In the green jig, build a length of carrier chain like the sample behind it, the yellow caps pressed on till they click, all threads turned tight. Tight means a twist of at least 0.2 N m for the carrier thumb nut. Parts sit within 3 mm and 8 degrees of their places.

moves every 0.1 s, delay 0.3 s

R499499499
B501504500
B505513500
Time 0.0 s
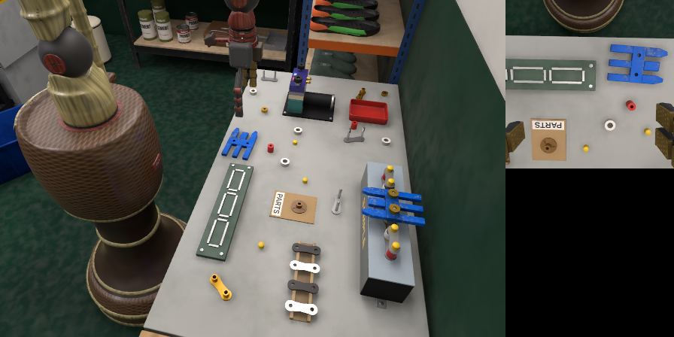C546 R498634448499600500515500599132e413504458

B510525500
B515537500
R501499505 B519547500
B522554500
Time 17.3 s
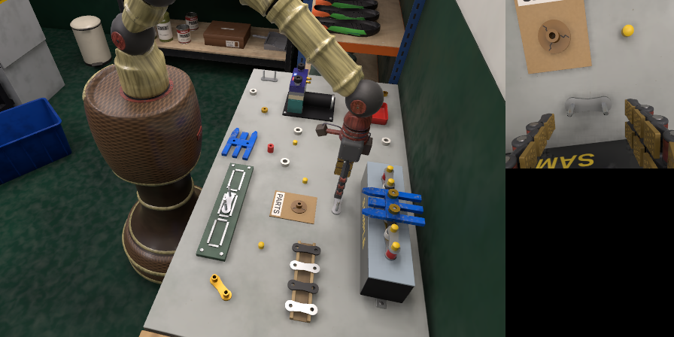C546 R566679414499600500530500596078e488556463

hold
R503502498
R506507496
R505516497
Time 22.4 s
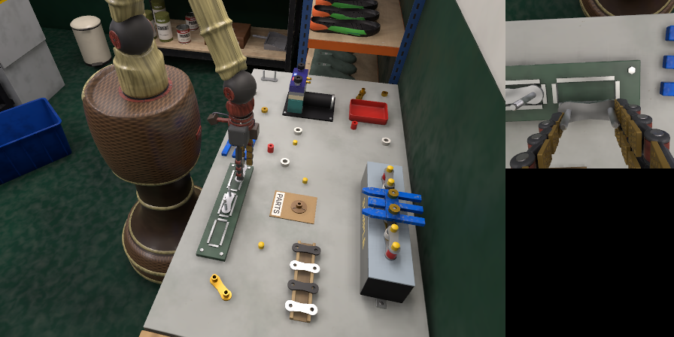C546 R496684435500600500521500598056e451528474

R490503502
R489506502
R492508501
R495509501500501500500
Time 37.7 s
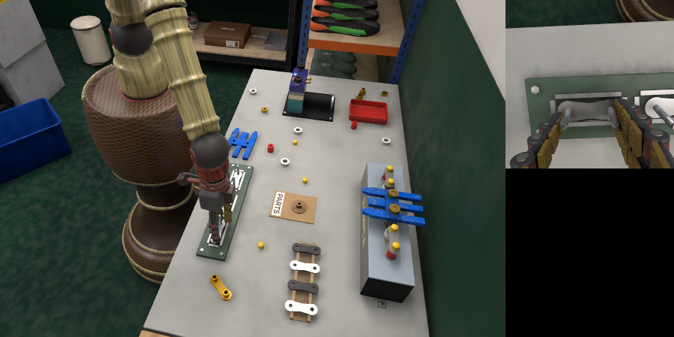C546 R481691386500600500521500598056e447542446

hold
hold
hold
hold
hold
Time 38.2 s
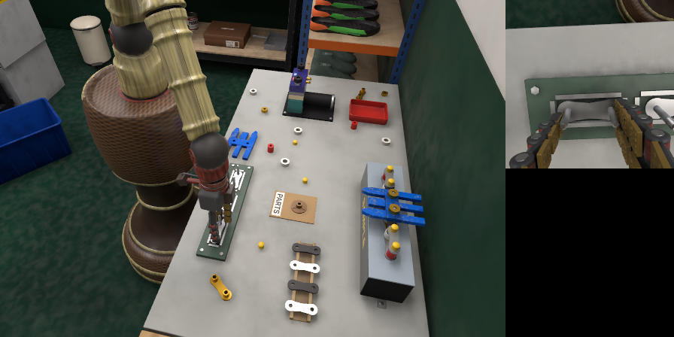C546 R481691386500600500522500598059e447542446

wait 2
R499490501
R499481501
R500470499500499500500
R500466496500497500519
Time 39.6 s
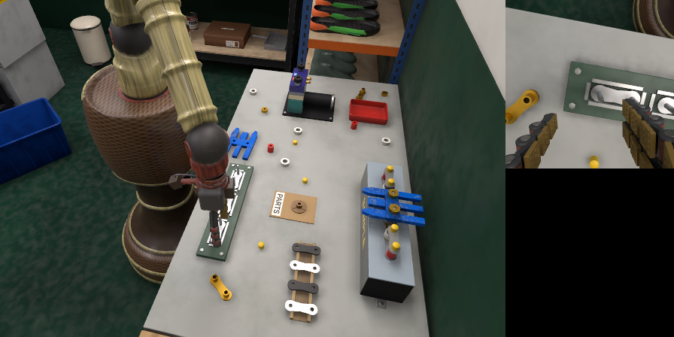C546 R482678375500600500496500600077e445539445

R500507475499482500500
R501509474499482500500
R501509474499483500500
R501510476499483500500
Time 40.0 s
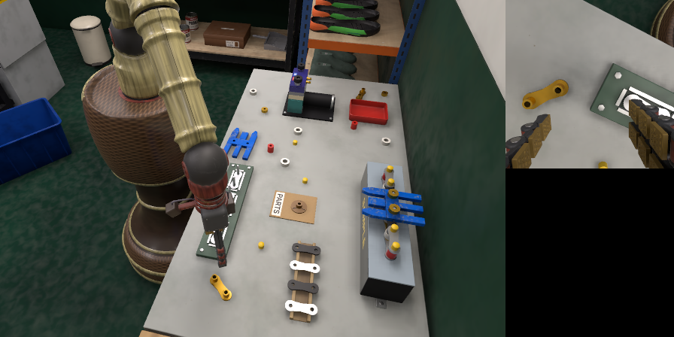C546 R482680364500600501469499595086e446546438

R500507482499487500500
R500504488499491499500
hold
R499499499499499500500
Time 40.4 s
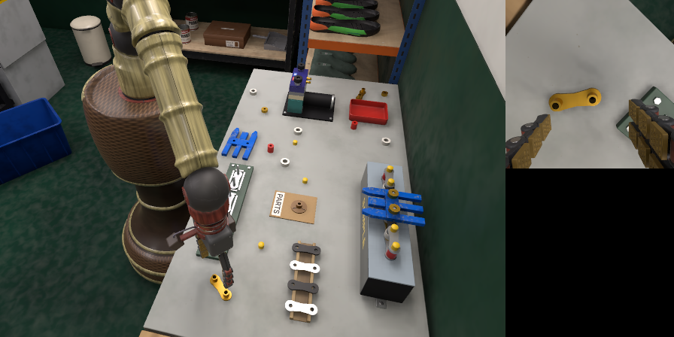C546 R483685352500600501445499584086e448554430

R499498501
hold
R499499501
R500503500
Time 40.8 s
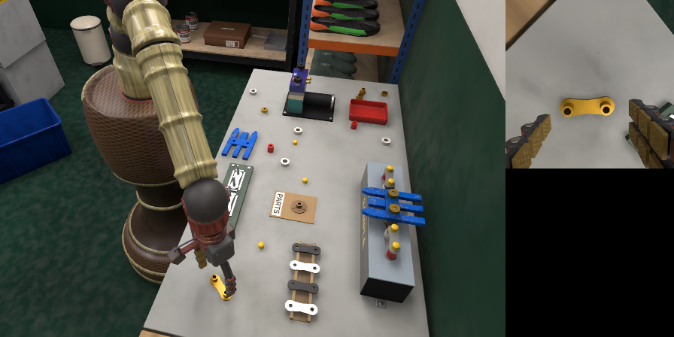C546 R483687349500600500438500579086e448557428

R500509499
R500515499
R499517499
R499513500
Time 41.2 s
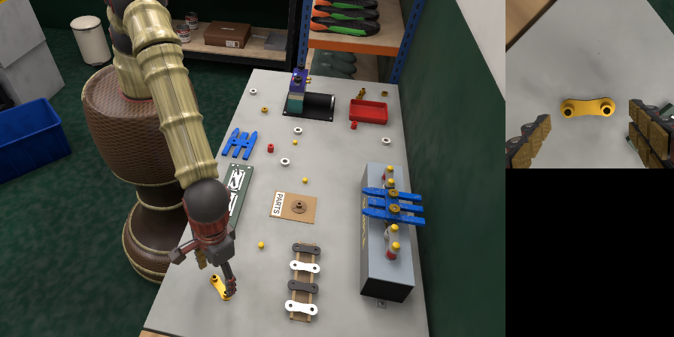C546 R484688349500600500438500579086e448558427

R499508501
R499503502
hold
hold
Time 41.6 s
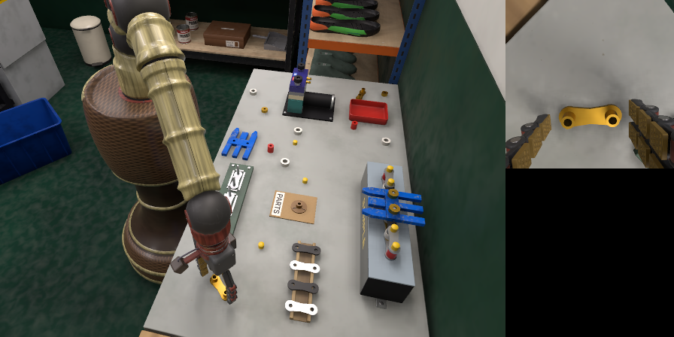C546 R484695348500600500439500579086e449562425

R500498501500500500460
R500498501500500500460
R499498501500500500460
hold
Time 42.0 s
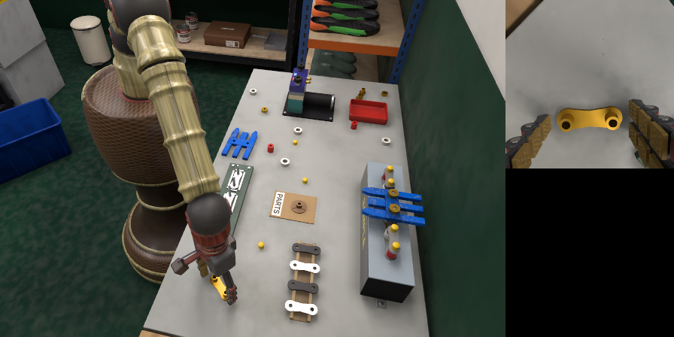C546 R484696348500600500439500579086e449563425

R499498501500500500460
R499498501500500500460
R500498501500500500460
R499498501500500500490
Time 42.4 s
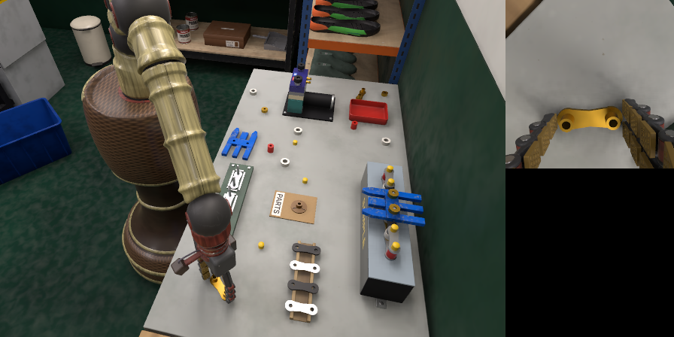C546 R484696348500600500439500579069e449563425

R499498501500500499490
R499498501500500499490
hold
hold
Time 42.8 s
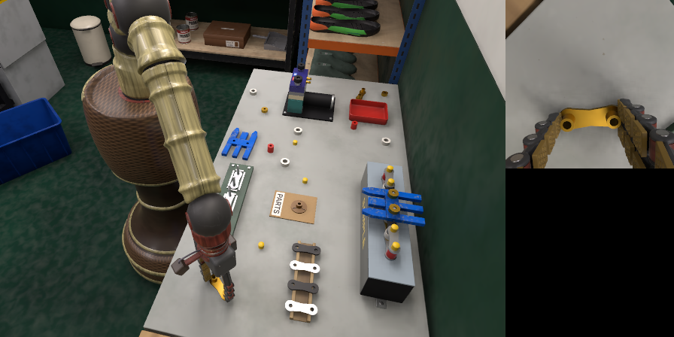C546 R484696348500600500438500579062e449563425

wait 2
R499490502
R499481503
R500471508500503500500
R500466515500507500500
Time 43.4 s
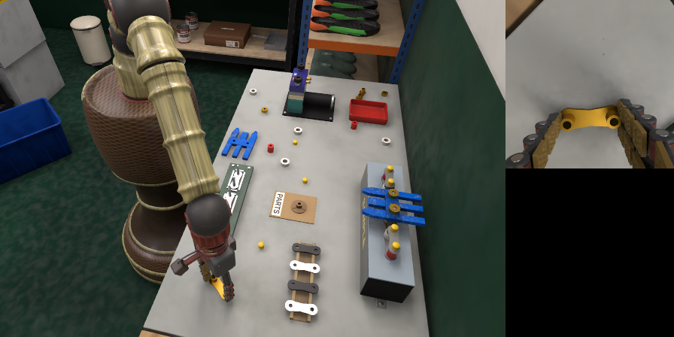C546 R484696348500600500439500579062e449563425

R501469524500512500500
R501476532500516500500
R501482536501518501500
R501483535501518500500
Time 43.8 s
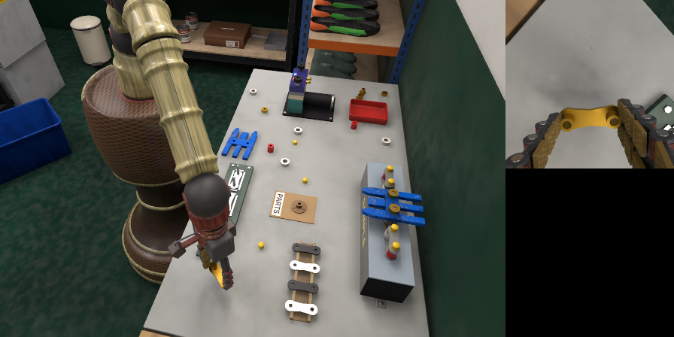C546 R484684352501600499444501583062e448555429

R501487535501517500500
R501489535501517500500
R501491536501518500500
R501491535501518500500
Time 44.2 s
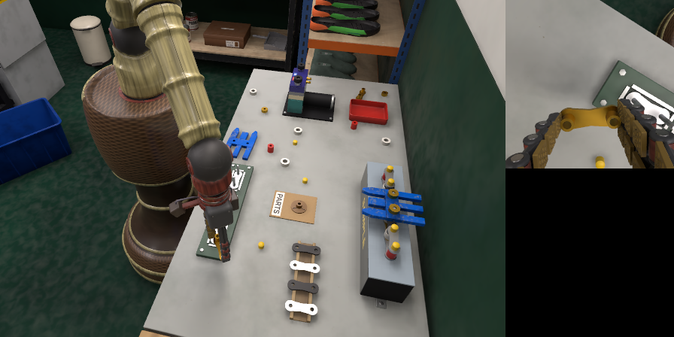C546 R485677367500600499468501595062e446544440

R501493535501517500500
R501494535501517500500
R501494534500517500500
R501494532500516500500
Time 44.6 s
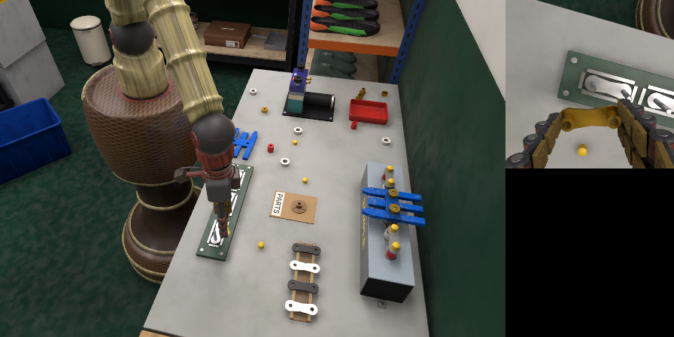C546 R485674382500600500494500600062e446536449

R500495525501512500500
R500495516501508500500
R500497508
hold
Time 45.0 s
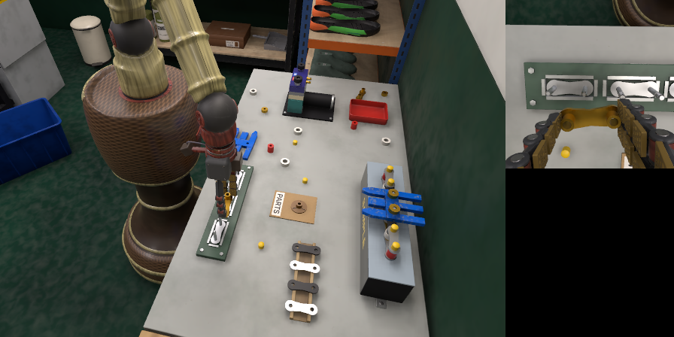C546 R486673395500600499518501598062e445531458

hold
hold
R493501502500501500500
R489504503500502500500
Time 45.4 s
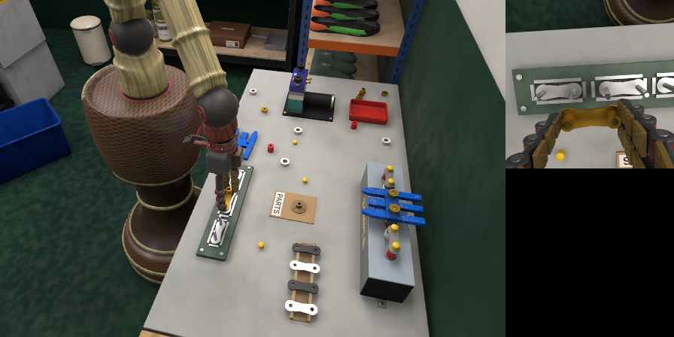C546 R486672398500600500523500597062e444529460

R489508504500502499500
R492509503
R496510502
R499510501
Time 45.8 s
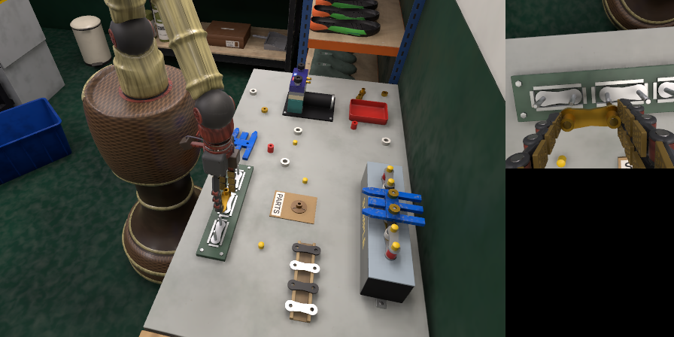C546 R484674398500600500524500597062e444529460

R500514501
R499518501
R499521501
R499521501
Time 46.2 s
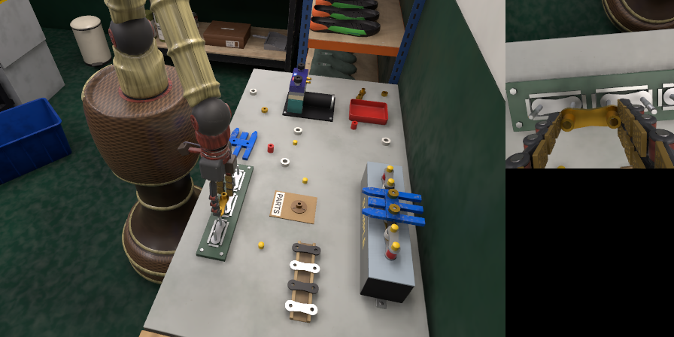C546 R482679399500600500525500597062e444531458

R499516501499501500500
R499510501
R499504502
hold
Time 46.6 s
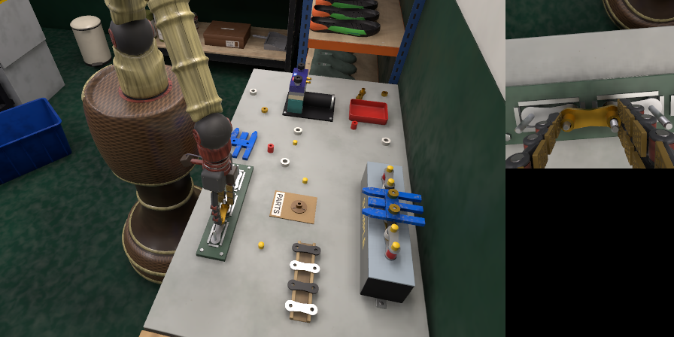C546 R482689399500600500525500597062e447536454

hold
R500498502500500500513
hold
hold
hold
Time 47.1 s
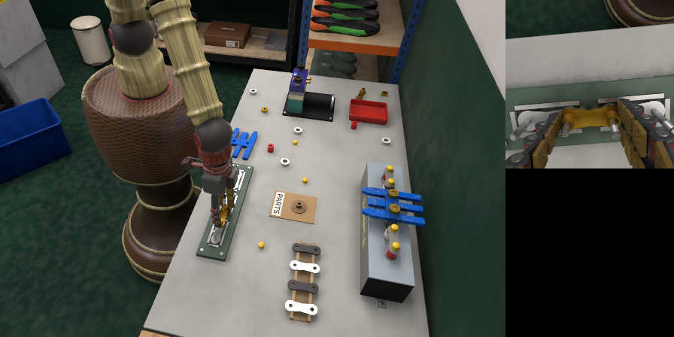C546 R482691399500600500526500597062e448538453

hold
R499498500
hold
hold
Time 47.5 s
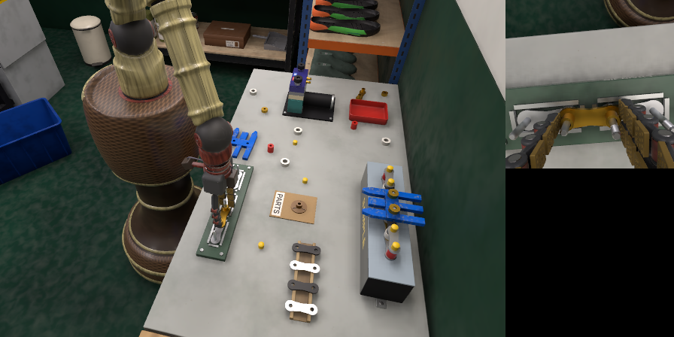C546 R482691399500600500526500597068e448538453

hold
hold
R499489502
R499479502
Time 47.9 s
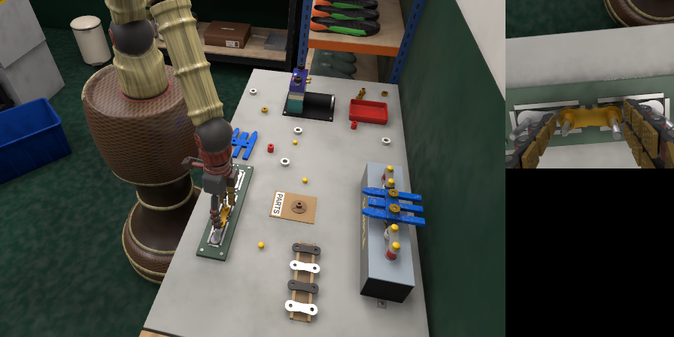C546 R482691399500600500526500597075e448538452

R500466502
R502461505500500500511
R510467513
R519480523
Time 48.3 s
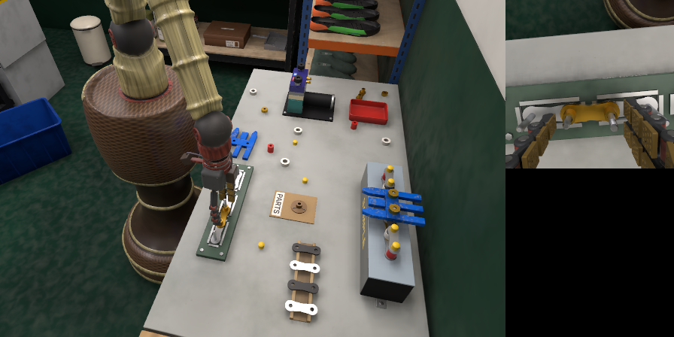C546 R482686399500600500526500597075e446536454

R528491533501501500500
R533496540
R534497543501501500500
R534497543500502500500
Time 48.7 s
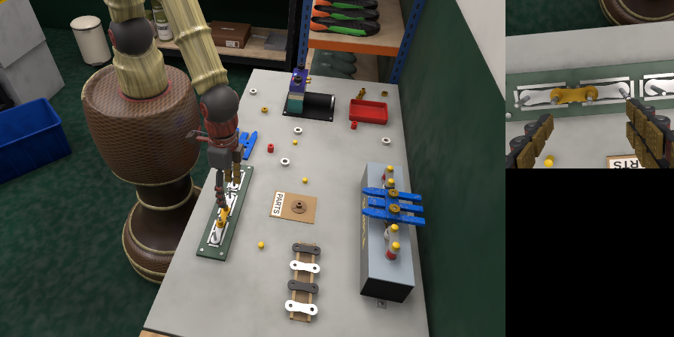C546 R488674406500600499526501597085e445529463

R534498543
R535498543501501499500
R535498542501501499500
R535498542501501499500
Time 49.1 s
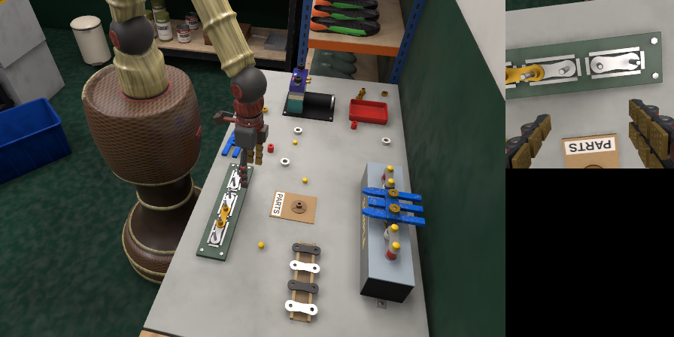C546 R503674424499600499528501596086e451527471

R535498543501501499500
R535497543501502499500
R534497543
R535498542501501499500
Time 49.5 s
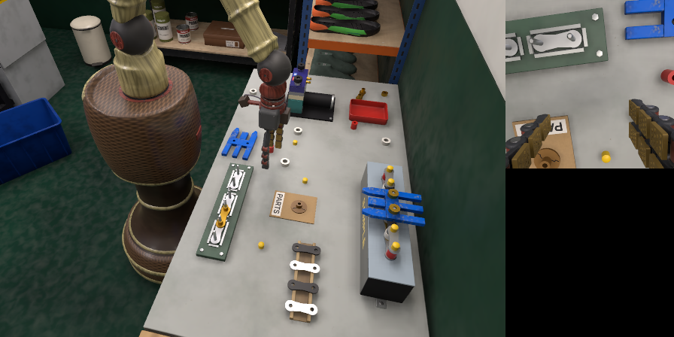C546 R518674441499600499530501595086e457527479

R535498542501501499500
R535498542501501499500
R535498542501502499500
R535498542
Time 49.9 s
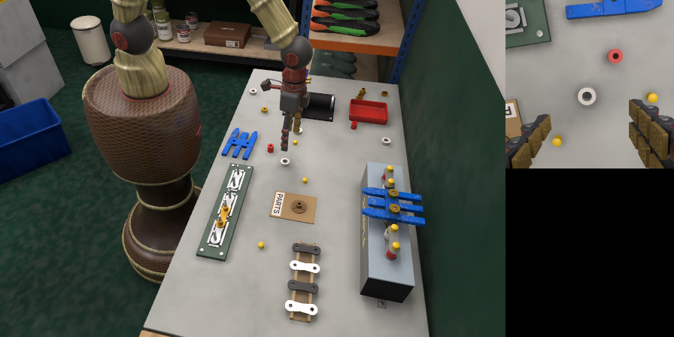C546 R533673460499600499532501595086e464528487

R534498542
R534497542501501499500
R534497542501502499500
R535498541
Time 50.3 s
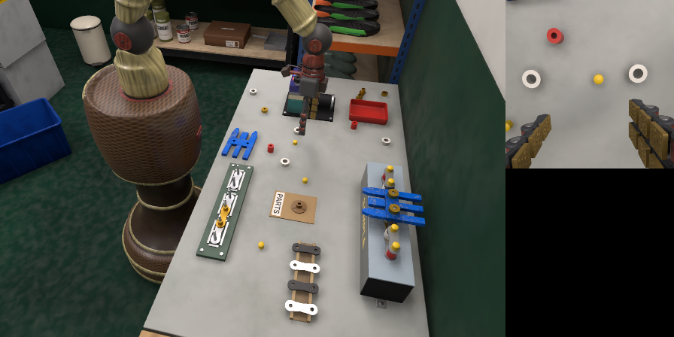C546 R548673478500600499534501594086e472531495

R535498541501501500500
R534498541501501500500
R534498541501502499500
R534498541
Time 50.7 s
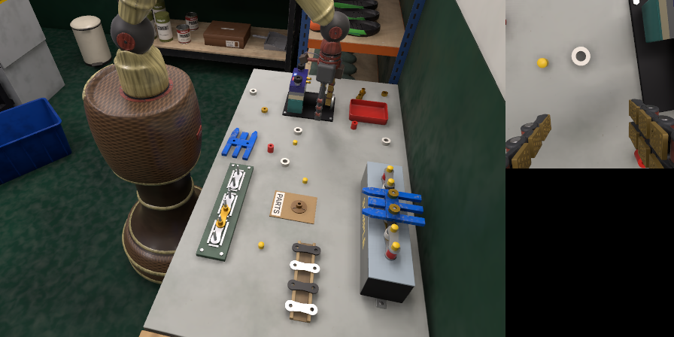C546 R564673496500600499536501593086e481536503

R534498540500501499500
R534499540500501499500
R534500541501501499500
R534502540501501499500
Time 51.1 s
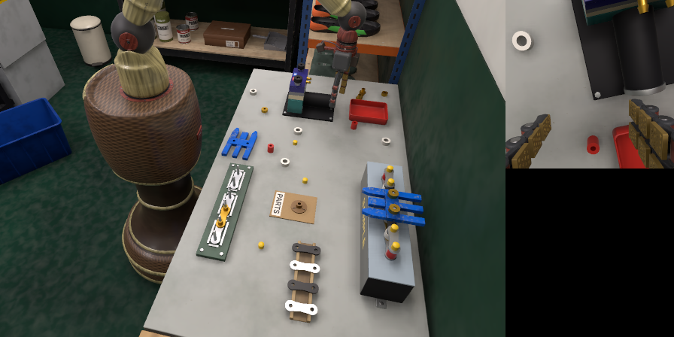C546 R579672514499600500538501592086e490543511

R533507539501502499500
R532513539
R531518538501501499500
R530521536
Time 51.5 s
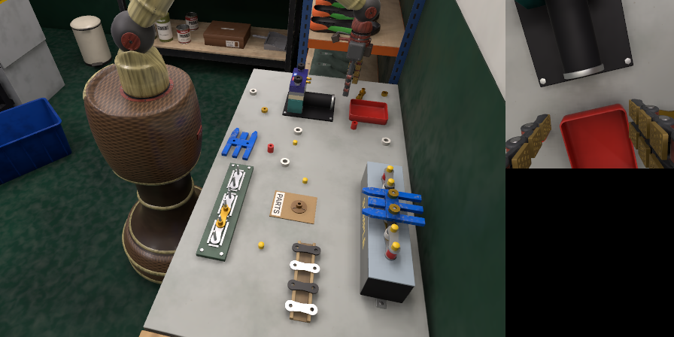C546 R594674532499600499540501592086e500554520

R527521533500501499500
R524518529
R517512521501501499500
R509507511
